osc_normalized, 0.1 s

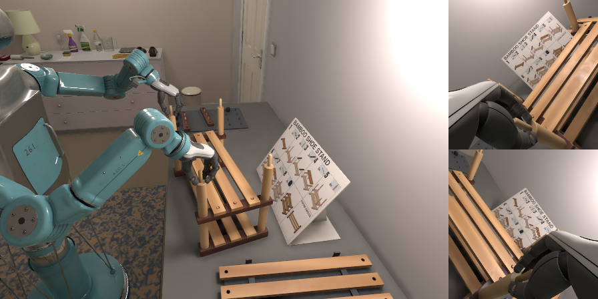R 632 -233 316, 2 0 -100, 90 43 2, 15, tips 15 30 124, 21 59 126, 4 60 125. L 548 191 317, 0 -1 -100, -100 6 0, 15, tips 14 -31 124, 21 -62 125, 4 -61 125. Base. Camera 609 -775 767, 13 82 -55, 99 -15 0

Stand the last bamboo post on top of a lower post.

[0.006, 0.002, 0.039, 0.000, 0.000, 0.000, 1.00, 0.000, 0.000, 0.000, 0.000, 0.000, 0.000, 0.000, 0.000, 0.000, -0.007, 0.001, 0.005, 0.000, 0.000, 0.000, 0.99, 0.000, 0.000, 0.000, 0.000, 0.000, 0.000, 0.000, 0.000, 0.000, 0.000, 0.000, 0.000]
